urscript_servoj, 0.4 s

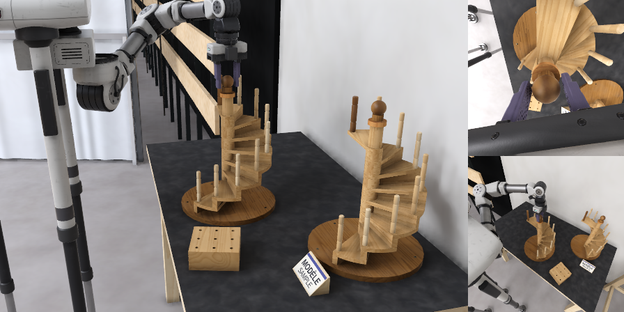R joints -58 117 68 114 56 97 -163, 619 -59 404, 0 0 -100, 99 15 0, 46. Torso joints 684. Base. Camera 281 -1510 746, 22 91 -36, 97 -24 0
servoj([-1.0044, 2.0483, 1.1789, 1.9846, 0.9766, 1.6939, -2.8401])
rq_move(148)
set_torso([0.684])
set_base([0.000, 0.000, 0.0000])

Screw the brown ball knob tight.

servoj([-1.0023, 2.0504, 1.1805, 1.9825, 0.9753, 1.6967, -2.8387])
rq_move(245)
set_base([0.000, 0.000, 0.0005])
